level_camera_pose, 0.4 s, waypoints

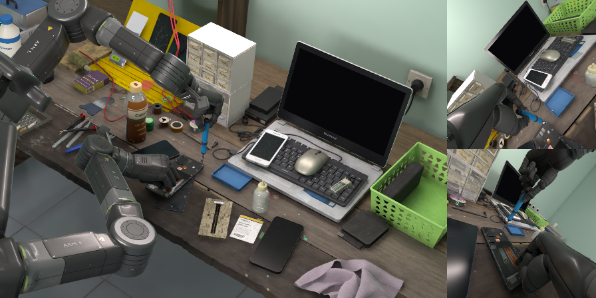R -51 1246 1375, 40 91 13, 90 -42 12, 0, tips 21 44 80, 17 48 125, 6 44 75, -10 40 66, -22 39 60. L 37 1123 1468, 0 100 7, -79 4 -62, 3, tips 16 -34 124, 16 -58 125, 7 -45 62, -10 -43 56, -22 -42 51. Camera 1264, 4 63 77, 100 -7 0
R487811594540591513590458512000t500500500i500500500m500500500r500500500l500500500 L509781617500600507421504438003t500500500i500500500m500500500r500500500l500500500

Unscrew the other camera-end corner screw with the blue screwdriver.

R487812594i499500500 L509780616506600505401505514000t502487496i502513495m500501501
